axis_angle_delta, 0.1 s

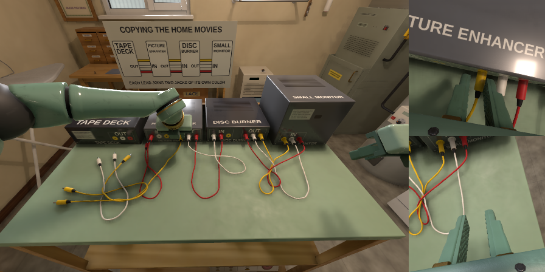R 427 -378 173, 45 -1 -89, 0 -100 1, 22. L 629 97 59, 45 1 -90, 2 -100 -1, 19. Base. Head 0 41. Camera 179 0 452, 75 0 -66, 0 -100 0

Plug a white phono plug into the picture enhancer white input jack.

right position: 0.0 0.0 0.0
left position: -1.1 3.3 1.4; rotation: 0.00 0.02 1.00 2.7
base: 0.0 0.0 0.0
